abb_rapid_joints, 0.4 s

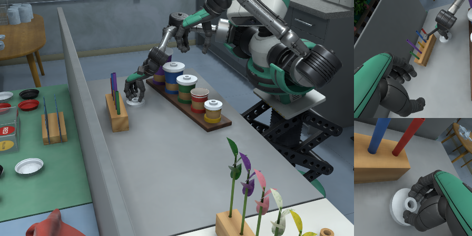R joints 118 32 -101 95 -118 95 -72, 626 -138 804, 0 0 -100, 70 -71 0, 27, tips 15 28 124, 21 70 125, 4 69 125, -12 66 121, -27 68 109. L joints 149 60 -87 97 117 -87 1, 498 204 1112, 1 0 -100, -71 70 0, 44, tips 15 -17 124, 21 -76 126, 4 -76 125, -12 -77 122, -28 -79 110. Torso joints 103. Base. Camera 922 1284 1495, -28 -83 -48, -95 32 0
T_ROB_R: MoveAbsJ [118.3,31.5,-101.1,95.2,-118.0,95.0,-71.6], vmax, fine, tool0;
T_ROB_R: g_MoveTo 26.8;
T_ROB_R: Set_thumb [15.1,27.7,123.6];
T_ROB_R: Set_index [21.0,69.9,124.9];
T_ROB_R: Set_middle [4.2,69.1,124.7];
T_ROB_R: Set_ring [-12.3,65.9,121.3];
T_ROB_R: Set_little [-27.2,68.1,109.3];
T_ROB_L: MoveAbsJ [149.5,60.0,-86.6,96.7,117.1,-87.2,1.0], vmax, fine, tool0;
T_ROB_L: g_MoveTo 43.9;
T_ROB_L: Set_thumb [15.2,-17.3,124.1];
T_ROB_L: Set_index [20.8,-76.2,125.6];
T_ROB_L: Set_middle [3.6,-76.2,125.4];
T_ROB_L: Set_ring [-12.5,-77.1,121.8];
T_ROB_L: Set_little [-27.6,-78.9,109.6];
Set_torso [102.9];
Set_base [0.0,0.0,0.0];

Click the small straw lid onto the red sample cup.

T_ROB_R: MoveAbsJ [120.7,30.1,-99.1,94.6,-115.9,96.6,-74.7], vmax, fine, tool0;
T_ROB_R: g_MoveTo 11.8;
T_ROB_R: Set_thumb [15.1,30.8,122.8];
T_ROB_R: Set_index [21.0,67.1,124.8];
T_ROB_R: Set_middle [4.2,66.1,124.8];
T_ROB_R: Set_ring [-12.3,63.5,121.3];
T_ROB_R: Set_little [-27.2,66.1,109.3];
T_ROB_L: MoveAbsJ [149.5,60.1,-86.6,96.7,117.1,-87.2,0.9], vmax, fine, tool0;
T_ROB_L: Set_thumb [15.0,-16.6,124.2];
T_ROB_L: Set_index [20.8,-76.7,125.6];
T_ROB_L: Set_middle [3.6,-76.3,125.3];
T_ROB_L: Set_ring [-12.5,-77.3,121.8];
T_ROB_L: Set_little [-27.6,-79.0,109.6];
